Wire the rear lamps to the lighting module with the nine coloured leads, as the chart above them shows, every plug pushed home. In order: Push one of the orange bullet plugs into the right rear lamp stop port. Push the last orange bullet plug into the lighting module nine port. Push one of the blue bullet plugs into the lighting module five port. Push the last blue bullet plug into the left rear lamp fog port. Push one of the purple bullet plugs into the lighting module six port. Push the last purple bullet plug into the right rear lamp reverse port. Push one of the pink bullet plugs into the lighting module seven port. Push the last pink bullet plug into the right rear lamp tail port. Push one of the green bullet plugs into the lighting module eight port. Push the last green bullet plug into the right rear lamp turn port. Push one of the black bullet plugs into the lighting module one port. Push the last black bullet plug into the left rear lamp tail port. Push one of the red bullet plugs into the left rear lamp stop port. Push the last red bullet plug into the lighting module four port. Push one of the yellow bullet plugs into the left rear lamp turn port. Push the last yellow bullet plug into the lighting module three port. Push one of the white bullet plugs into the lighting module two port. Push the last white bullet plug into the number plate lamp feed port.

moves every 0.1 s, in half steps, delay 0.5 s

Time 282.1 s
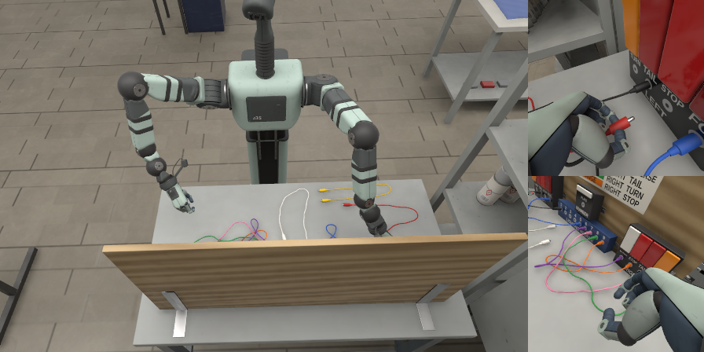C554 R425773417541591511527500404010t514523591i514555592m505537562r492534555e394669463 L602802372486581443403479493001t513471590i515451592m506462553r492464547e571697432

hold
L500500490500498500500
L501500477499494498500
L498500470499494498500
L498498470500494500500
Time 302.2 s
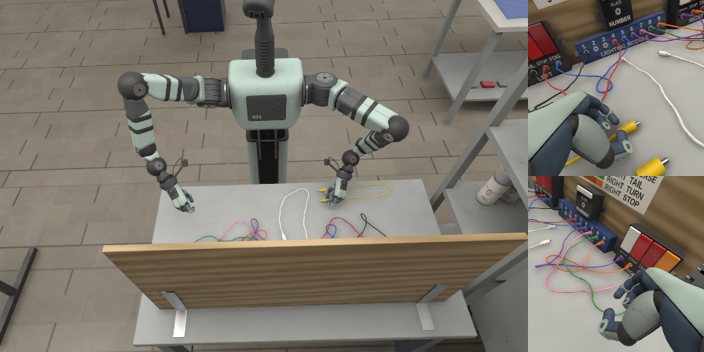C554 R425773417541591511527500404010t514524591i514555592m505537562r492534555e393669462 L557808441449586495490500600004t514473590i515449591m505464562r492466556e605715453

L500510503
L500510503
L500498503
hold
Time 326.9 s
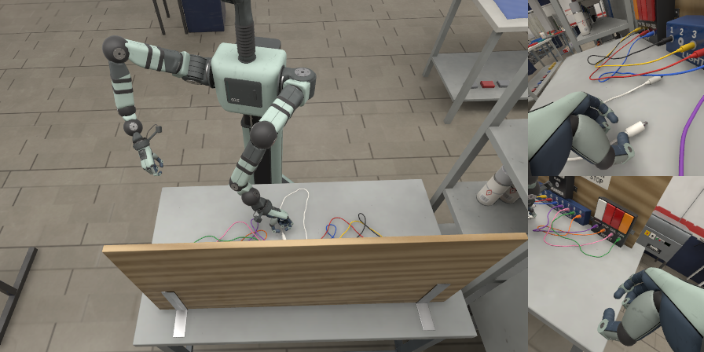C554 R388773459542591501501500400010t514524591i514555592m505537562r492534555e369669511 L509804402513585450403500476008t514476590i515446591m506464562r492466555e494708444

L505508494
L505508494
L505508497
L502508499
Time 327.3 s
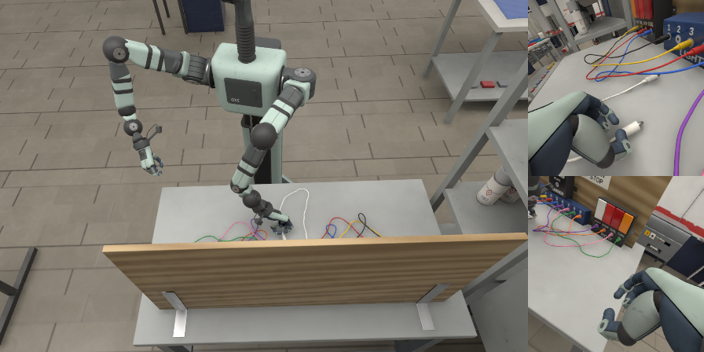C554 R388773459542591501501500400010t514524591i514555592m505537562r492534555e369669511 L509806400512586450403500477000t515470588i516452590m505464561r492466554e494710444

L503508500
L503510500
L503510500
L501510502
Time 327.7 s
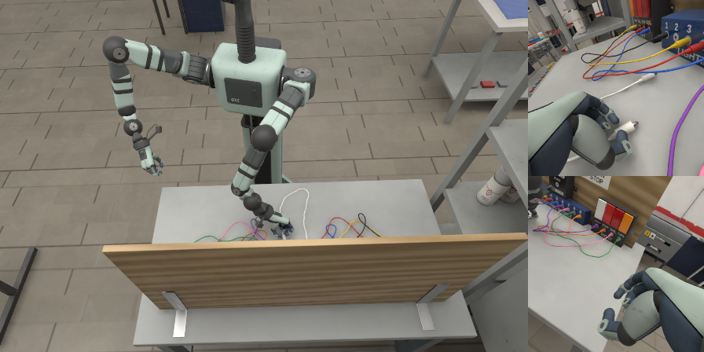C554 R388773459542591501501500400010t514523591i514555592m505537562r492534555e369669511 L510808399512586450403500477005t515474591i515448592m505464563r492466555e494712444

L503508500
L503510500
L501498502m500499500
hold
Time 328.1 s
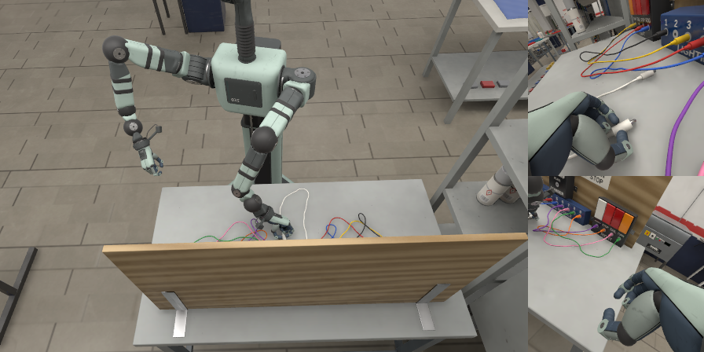C554 R388773459542591501501500400010t514524591i514555592m505537562r492534555e369669511 L510810398512586450403500477005t515474591i515448592m505464563r492466555e494714444

hold
L504500502
hold
Lm500500501
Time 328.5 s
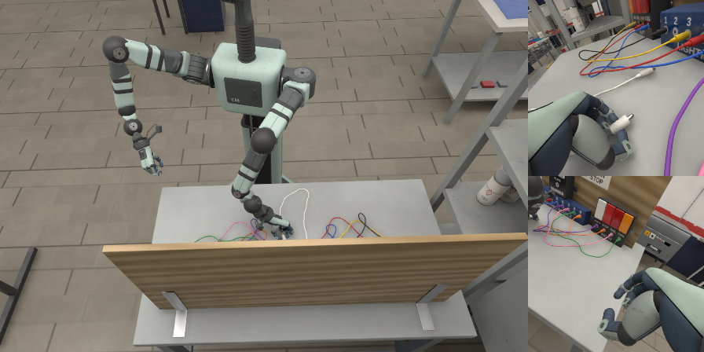C554 R388773459542591500501500400010t514524591i514555592m505537562r492534555e369669511 L510811398512586450403500477005t515474590i515448591m505464562r492466555e494715444

Lt500499500i500501500
Lt500496500i500505500
L503498500t500495500
Lt500500499i500501499
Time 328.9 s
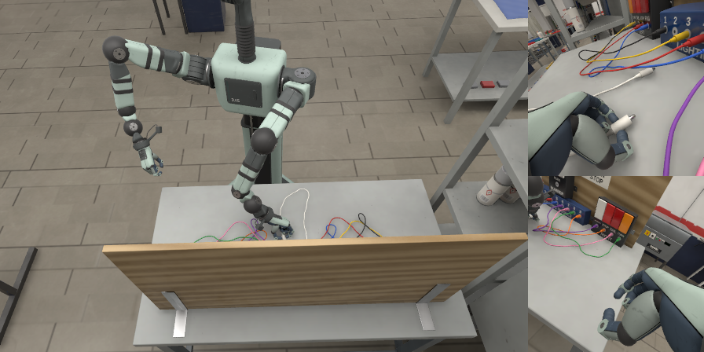C554 R388773459542591501501500400010t514524591i514555592m505537562r492534555e369669511 L510811398512586450403500477006t515474591i515448592m505463562r492466555e494715444

Lt500496497i501505497m500500499r500500499
Lt501491494i502509494m500500497r500500497
Lt501492496i502508496
Lt501492497m500500497r500500498
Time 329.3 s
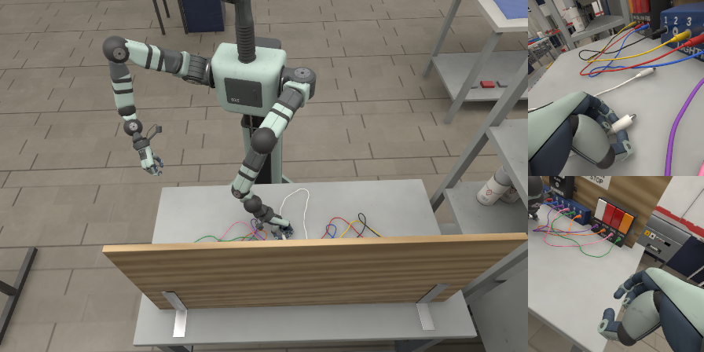C554 R388773459542591501501500400010t514524591i514555592m505537562r492534555e369669511 L510811398512586450403500477004t515473591i515449592m505463562r492466555e494715444

Lt500495499i500505498m500500497r500500498
Lr500500498
Lm500500497r500500498
Lt501495498i501505498r500500498
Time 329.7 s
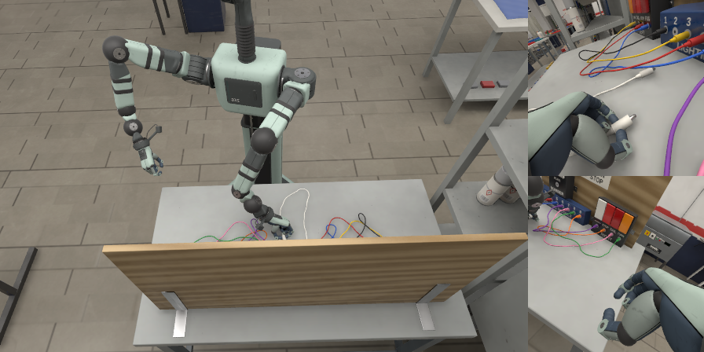C554 R388773459542591501501500400010t514524591i514555592m505537562r492534555e369669511 L510811398512586450403500477003t515472590i515450591m505463561r492466554e494715444

hold
Lm500500498r500499498
hold
hold
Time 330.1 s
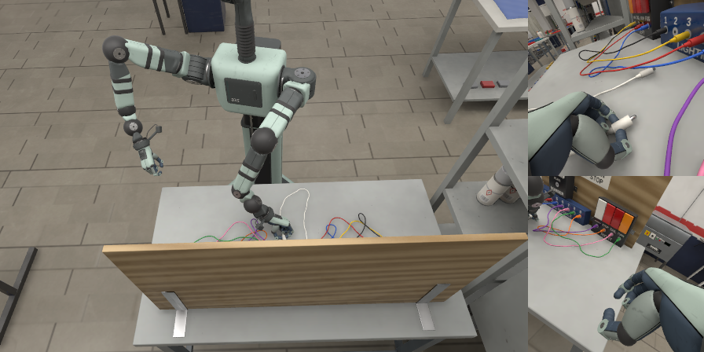C554 R388773459542591501501500400010t514523591i514555592m505537562r492534555e369669511 L510811398512586450403500477003t514472590i515450591m505463557r492466551e494715444

L504500502m500499499r500499499
hold
hold
hold
L502472503t501494497i501506497
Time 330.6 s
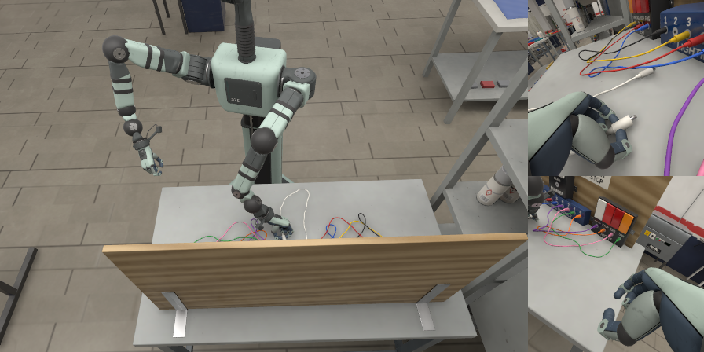C554 R388773459542591501501500400010t514524591i514555592m505537562r492534555e369669511 L510811398512586450403500477003t515472590i515450592m505462553r492464547e494715444

L502444503498504501500t501492496i501508496
L507412503491516501500t502490496i502509495
L513394505485530503500t502492497i502508496
L519394503476546504500t502491496i502509495
L521408505471560508500t501491496
L523418506469566512500t501492496i501508495
L522422504471564518500i501508496
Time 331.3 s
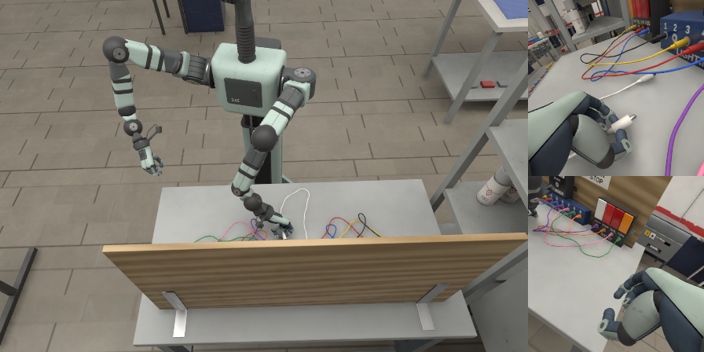C554 R388773459542591501501500400010t514524591i514555592m505537562r492534555e369669511 L510805398511586450402500478003t515472590i515450591m505462553r492464547e495709443

L519436503478554518500
L517448503483544514500
L516456501485538513500
L513460501488534514500t501491496i500509495
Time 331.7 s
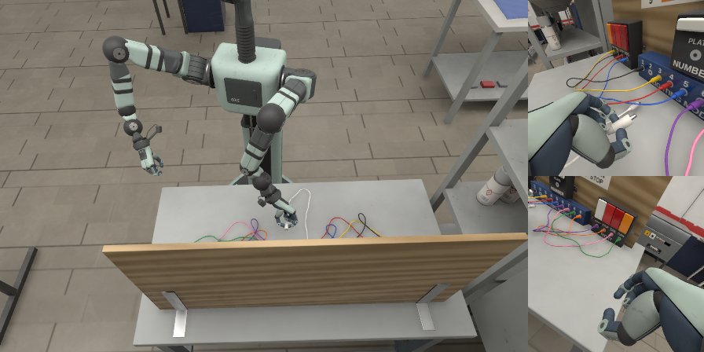C554 R388773459542591501501500400010t514524591i514555592m505537562r492534555e369669511 L512785398491577437401496509003t515471590i516451591m505462553r492464547e501687444

L511464502489528512500t502489495i501511494
L508470501494524512500t502487494i502512493e613476521
L507470500495522511500t502485492i503514491e610492521
L506470498492524510500t502484491i502516490
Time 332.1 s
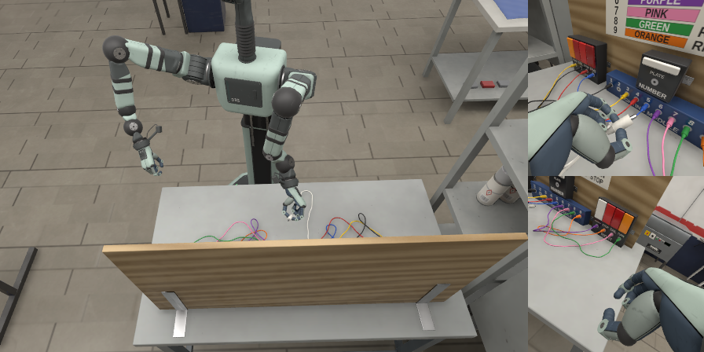C554 R388773459542591501501500400010t514524591i514555592m505537562r492534555e369669511 L515770399455563437415489551002t515471590i517451591m505462553r492464547e519671446

L508470497492524510500t503482490i504517489e589516516
L509466496492526513500e588518521
L511448495492542520500t502484491i503515490m500500499e601518539
L517428496489558530500i504516490e596510550
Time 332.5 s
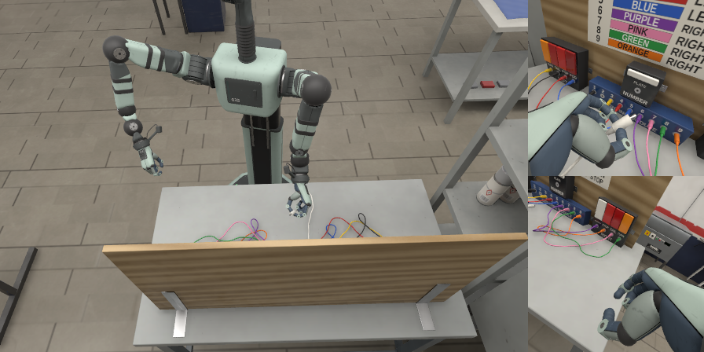C554 R388773459542591501501500400010t514524591i514555592m505537562r492534555e369669511 L517763399439554443426486566002t515471590i516451591m505462553r492464547e542665450

L521414495490568534500t502483490i504517489
L519414496495570535500
L515412494501568536500
L514408495504564537500
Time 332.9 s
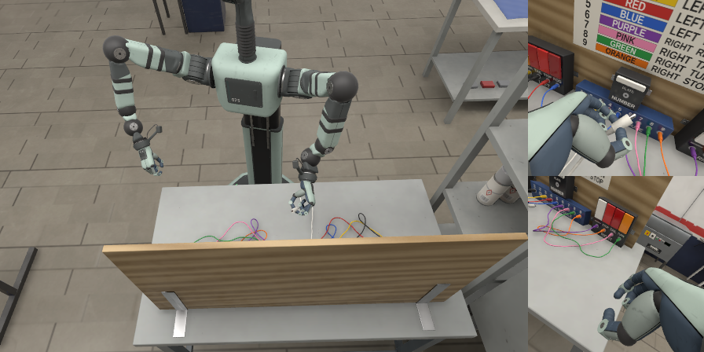C554 R388773459542591501501500400010t514524591i514555592m505537562r492534555e369669511 L518757398428548450437484576001t516471590i515451591m505462553r492464547e556667454

L515396497496552537500
L516386501490536539500
L512378504485522542500
L509376506482512544500e540546519
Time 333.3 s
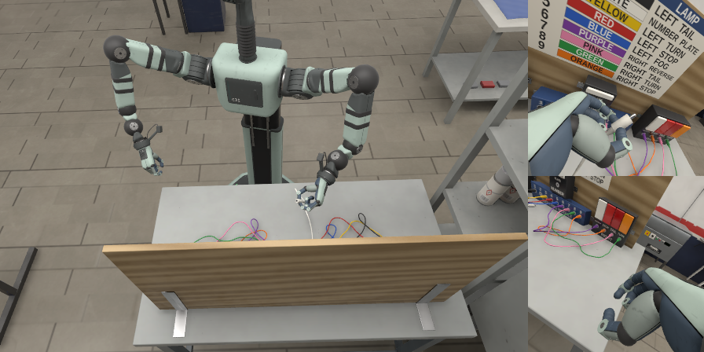C554 R388773459542591501501500400010t514524591i514555592m505537562r492534555e369669511 L521739398403524492486479597001t516471590i515451591m505462552r492464547e574671463

L505376507477500543500e535536522
L503378505469486543500t502485492i504515490
L502388506463470541500t501489495i502512493r500499499
L503394508458456537500t501492496i502509495
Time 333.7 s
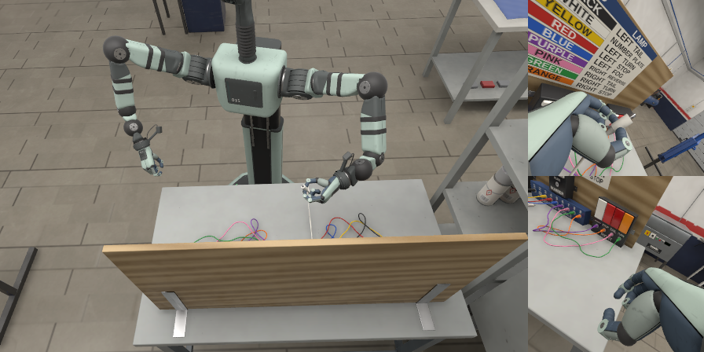C554 R388773459542591501501500400010t514524591i514555592m505537562r492534555e369669511 L523719398402501522521481596001t516471589i515451591m505462552r492464547e581678465

L504394509453450530500t501490495i501511494
L504392509453452523500t501490496i499510494e509506509
L503390508460462516500t501492497i500508496e505500507
L503390505472474510500
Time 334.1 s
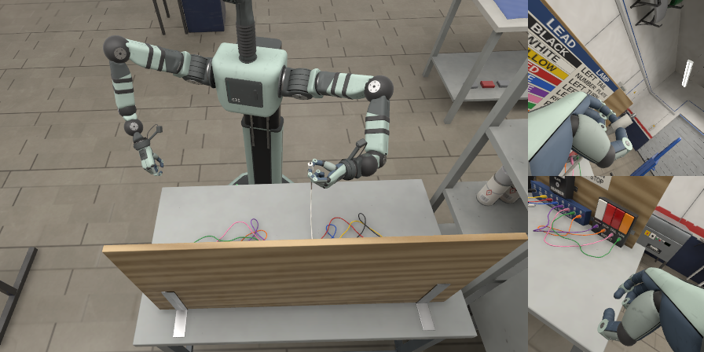C554 R388773459542591501501500400010t514524591i514555592m505537562r492534555e369669511 L525693398406476525525505597001t516471590i515451591m505462552r492464547e588685470

L503402505485486506500
L503422505
L502454506
L501482504500500500500
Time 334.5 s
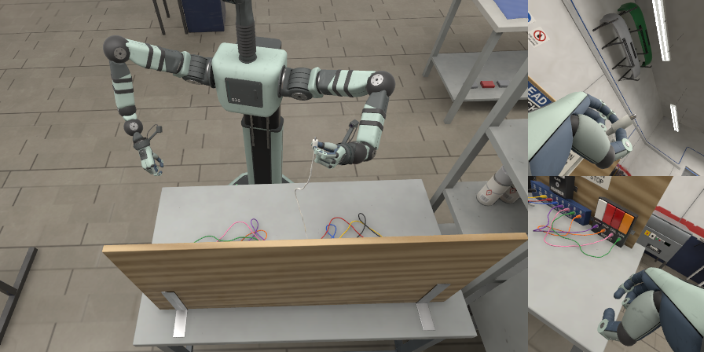C554 R388773459542591501501500400010t514524591i514555592m505537562r492534555e369669511 L526668398409459504486542590002t515472590i515451591m505462552r492463546e590684474

hold
hold
hold
hold
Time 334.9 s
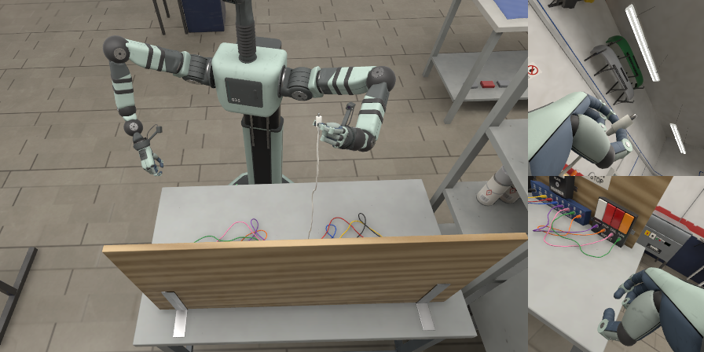C554 R388773459542591501501500400010t514523591i514555592m505537562r492534555e369669511 L526651398410456501476550583003t515472590i515451591m505462552r492463546e589680476

L497498507
hold
hold
hold
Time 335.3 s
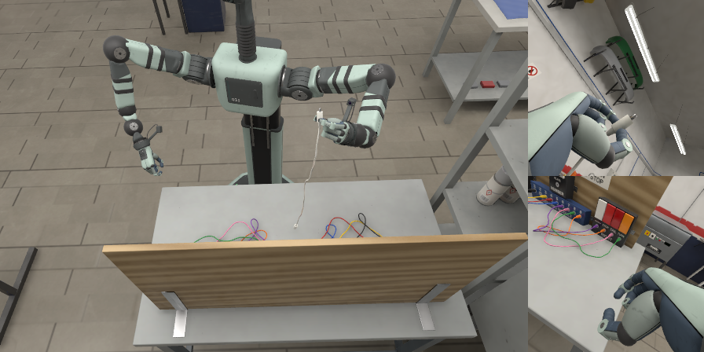C554 R388773459542591501501500400010t514524591i514555592m505537562r492534555e369669511 L526649398410456500476550583003t515472590i515451591m505462552r492463546e589679476

hold
hold
hold
L498498514
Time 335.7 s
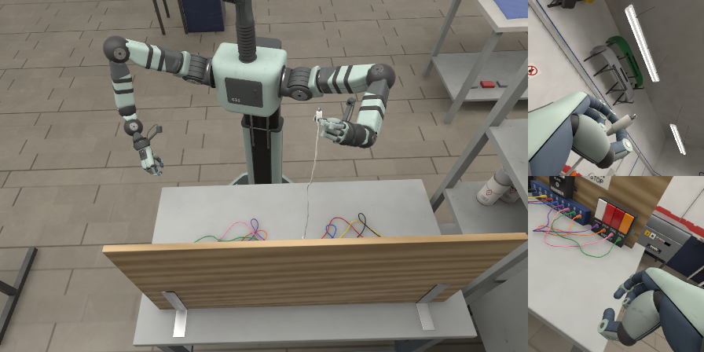C554 R388773459542591501501500400010t514523591i514555592m505537562r492534555e369669511 L526649399410456501476550583003t515472590i515451591m505462552r492463546e589679477

L494498523
L495498531
L493500529e513514515
L487502524500502500500e533570509
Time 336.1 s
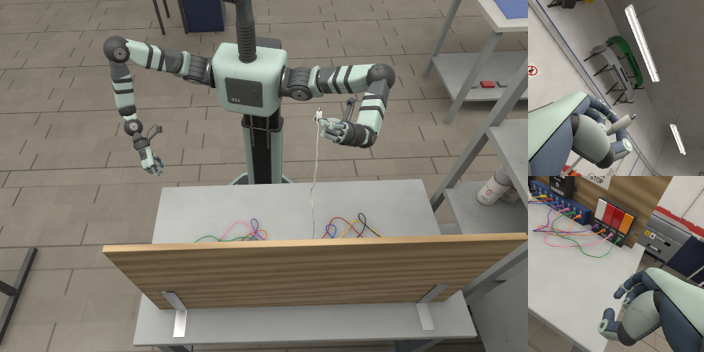C554 R388773459542591501501500400010t514524591i514555592m505537562r492534555e369669511 L526649399410456501476550583003t515472590i515451591m505462552r492463546e589679477

L495498528500500500500e546624509
L506498533t501490495i502508495e536614514
L506498533499498498500t501488494i502510494e519574513
L497498531t501489495
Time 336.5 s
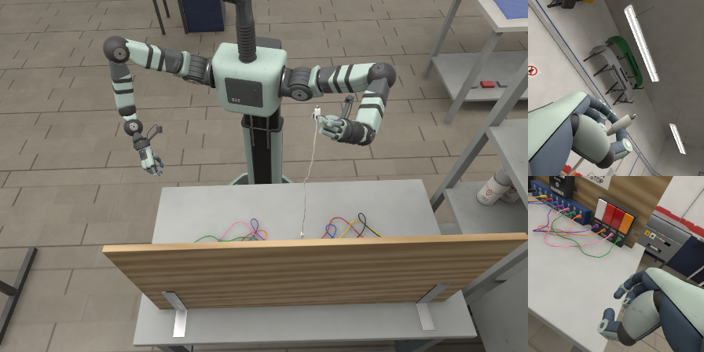C554 R388773459542591501501500400010t514524591i514555592m505537562r492534555e369669511 L525649403410456500476550583003t515472590i515451591m505462552r492463546e591680480

L495504531t501492496i501507496
L493530532
L495564538502502499500e509572523
L500590559510510498500e506608550
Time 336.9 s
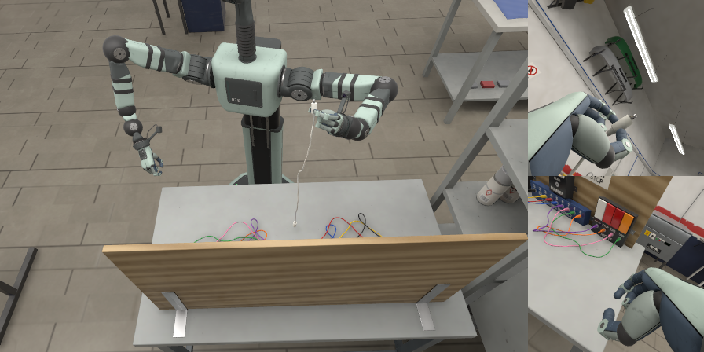C554 R388773459542591501501500400010t514524591i514555592m505537562r492534555e369669511 L524649407410456500476549584003t515472590i515451591m505462552r492463546e598698482

L509600579520518493500e504622585
L521596590529528489500t501491496i502509496e494614609
L534594584539536482500t501489494i502510494
L548590572542544476500t502487493i503512493
